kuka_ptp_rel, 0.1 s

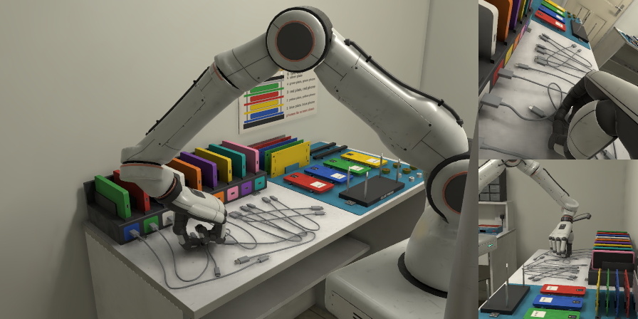R joints -39 45 89 -55 88 128, 554 241 -2, 10 -2 -99, -14 -99 0, 0, tips 25 58 155, 27 75 157, 9 61 105, -14 57 94, -31 55 85. Torso joints 518. Base. Camera -317 684 572, 79 -51 -34, -55 -84 -2

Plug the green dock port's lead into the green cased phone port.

PTP_REL {A1 -0.15, A2 -0.40, A3 0.38, A4 0.05, A5 0.09, A6 0.05}
SET_thumb({thumb_x 1.8, thumb_y 9.3, thumb_z -7.0})
SET_index({index_x 1.7, index_y -8.8, index_z -7.0})
SET_middle({middle_x 0.0, middle_y -1.0, middle_z -1.2})
SET_ring({ring_x 0.0, ring_y -1.0, ring_z -1.0})
SET_little({little_x 0.0, little_y 0.0, little_z -1.0})
